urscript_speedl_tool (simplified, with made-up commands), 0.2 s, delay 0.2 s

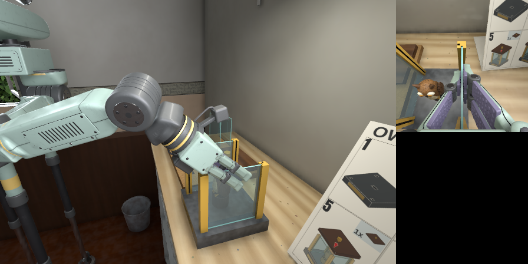R 78 229 344, 70 68 20, 28 0 -96, 2. Base. Camera 378, 0 35 94, 100 1 0

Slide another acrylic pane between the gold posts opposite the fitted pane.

speedl(in_tool([0.001, 0.000, -0.001, 0.00, 0.00, 0.00]), a=5)
rq_move(208)
set_base([0.000, 0.000, 0.00])
